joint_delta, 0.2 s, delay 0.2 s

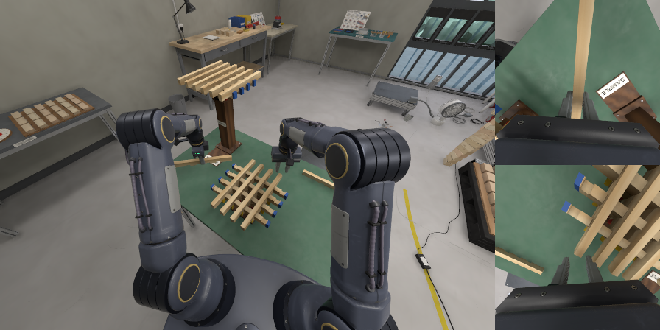R joints -37 49 -25 78 0 62 7, 531 -43 203, 0 0 -100, -19 98 0, 30. L joints 2 44 -20 74 -6 58 -82, 557 349 150, 1 0 -100, 94 35 0, 17. Torso joints 541. Base. Camera 50 16 771, 64 13 -76, 20 -98 0

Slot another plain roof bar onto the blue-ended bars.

R639496538482455475250500 L378437433587521510708483 B500500500
